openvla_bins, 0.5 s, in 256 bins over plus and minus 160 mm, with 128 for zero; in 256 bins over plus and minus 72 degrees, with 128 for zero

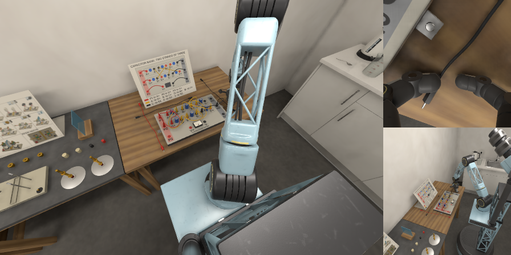R 294 -147 1048, 13 55 83, 43 -78 45, 19, tips 0 -21 154, 30 125 157, 0 22 160, -30 124 157. Base. Camera 790, 0 -56 -83

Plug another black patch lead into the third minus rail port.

131 127 125 128 128 128 44 128 125 130 128 128 128 128 128 128 128 128 128 128 128 128
